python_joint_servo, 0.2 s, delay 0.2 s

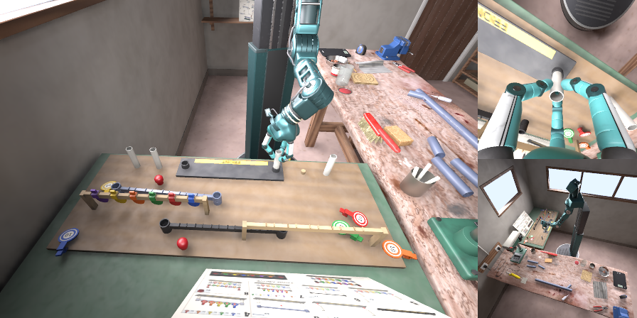R joints 20 20 72 -40 -91 -91, 442 -207 99, 0 -1 -100, 33 94 -1, 15, tips 0 -17 151, 13 8 151, -13 8 151. Torso joints 811. Base. Camera 913 -495 612, -68 21 -71, 29 96 1
arm.servo_j([0.344, 0.343, 1.259, -0.706, -1.593, -1.596])
arm.gripper.move(0.015)
arm.move_thumb(0.000, -0.017, 0.151)
arm.move_index(0.013, 0.008, 0.151)
arm.move_middle(-0.013, 0.008, 0.151)
torso.move(0.811)
base.move(0.000, 0.000, 0.000)

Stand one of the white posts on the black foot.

arm.servo_j([0.345, 0.346, 1.237, -0.706, -1.579, -1.584])
arm.gripper.move(0.001)
arm.move_thumb(0.000, -0.006, 0.146)
arm.move_index(-0.001, -0.001, 0.143)
arm.move_middle(0.001, -0.001, 0.143)
